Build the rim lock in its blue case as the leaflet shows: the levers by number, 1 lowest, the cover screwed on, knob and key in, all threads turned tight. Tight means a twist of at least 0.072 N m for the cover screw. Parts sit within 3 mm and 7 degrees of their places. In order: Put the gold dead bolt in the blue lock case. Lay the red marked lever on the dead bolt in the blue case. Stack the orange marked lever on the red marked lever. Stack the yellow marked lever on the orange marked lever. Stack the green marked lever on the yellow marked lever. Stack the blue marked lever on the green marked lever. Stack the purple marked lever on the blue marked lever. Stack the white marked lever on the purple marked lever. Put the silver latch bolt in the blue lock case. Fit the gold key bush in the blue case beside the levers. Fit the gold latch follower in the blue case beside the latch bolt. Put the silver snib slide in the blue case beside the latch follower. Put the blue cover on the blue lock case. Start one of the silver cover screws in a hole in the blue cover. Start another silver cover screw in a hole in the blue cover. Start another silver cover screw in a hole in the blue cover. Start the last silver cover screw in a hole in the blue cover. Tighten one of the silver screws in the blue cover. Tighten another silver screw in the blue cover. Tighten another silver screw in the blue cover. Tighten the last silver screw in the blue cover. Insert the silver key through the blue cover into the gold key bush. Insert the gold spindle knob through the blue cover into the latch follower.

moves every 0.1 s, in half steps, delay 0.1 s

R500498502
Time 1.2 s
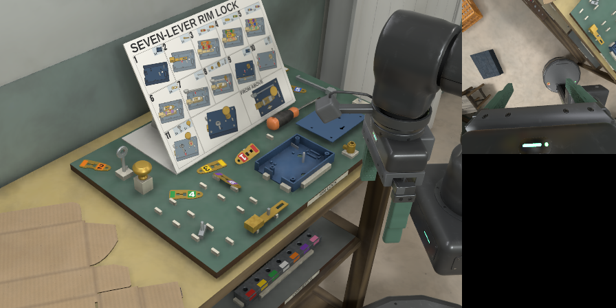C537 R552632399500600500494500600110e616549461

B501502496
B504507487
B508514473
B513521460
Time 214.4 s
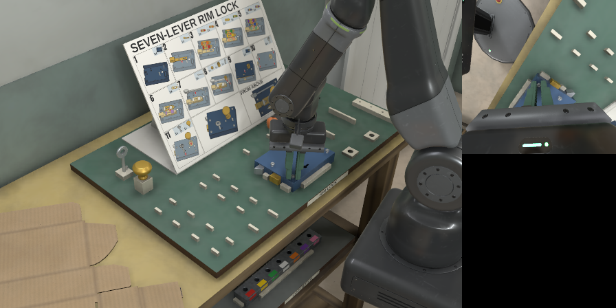C537 R538702499500600500400500507008e554556472

R502498500500508500500
R502498500500550500500
R502498500500594500500
R500498500500614500500
R500498500500618500500
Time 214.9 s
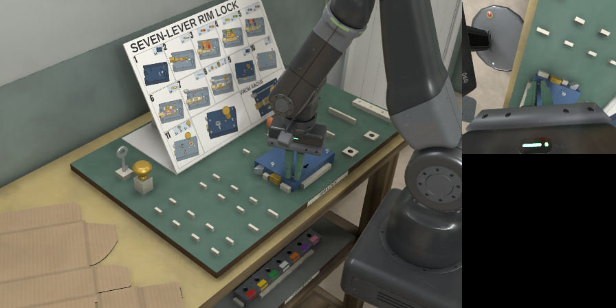C537 R538702499500600500414500551008e554556472

R500498500500620500500
R500498500500620500500
R500498500500620500500
R500498500500618500500
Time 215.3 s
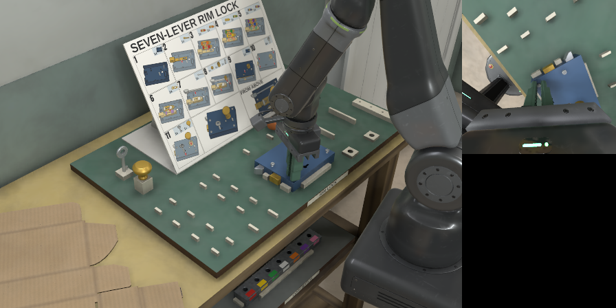C537 R538702499500600500487500599008e554556472

R500498500500618500500
R500498500500620500500
R500498500500620500500
R500498500500620500500
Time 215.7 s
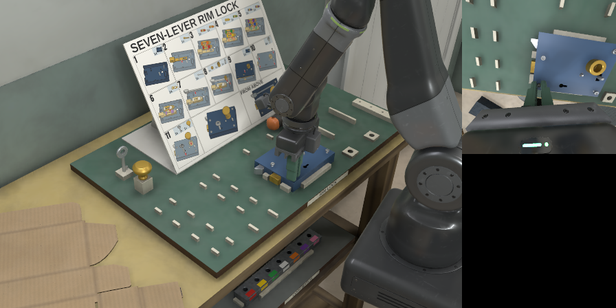C537 R538702499500600500569501572008e554556472

R500498500500618500500
R500498500500618500500
R502498500500620500500
R502498500500620500500
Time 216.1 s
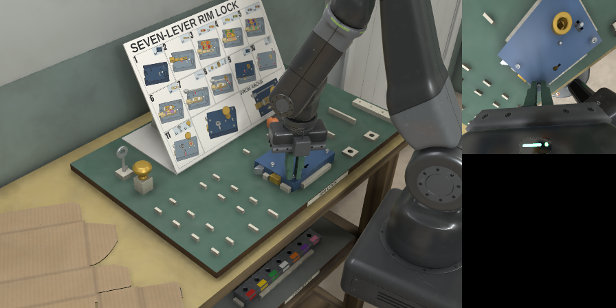C537 R538702499500600500598500480008e554556472

R502498500500620500500
R502498500500620498500
R502498500500618498500
R502498500500618500500
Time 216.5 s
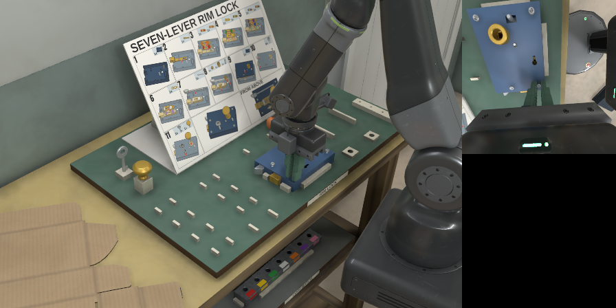C537 R538702499500600500546500411008e554557472

R502498500502620500500
R502498500502612500500
R502498500500570500500
R502498500500526500500
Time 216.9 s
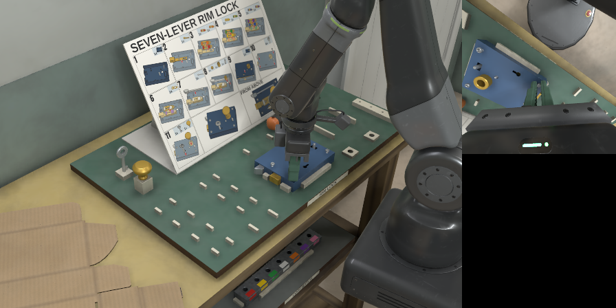C537 R538702499500600500476500403008e554557472

hold
hold
R502498500500498500510
R502498500500498500506
hold
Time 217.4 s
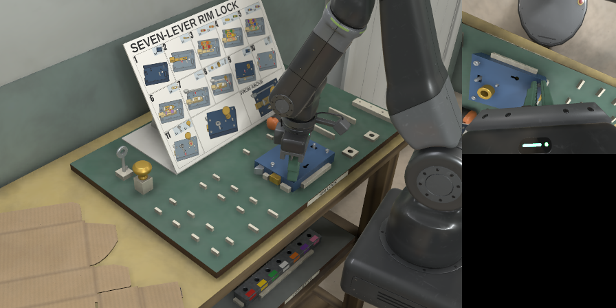C537 R538702499500600500472500404008e554557472

hold
hold
hold
R500500498500492500500
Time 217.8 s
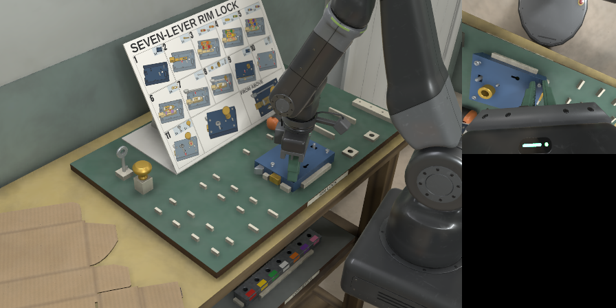C537 R538702500500600500473500404014e555556472

R500500498500454500500
R500500500500414500500
R502500500500394500500
R502498500500390500500
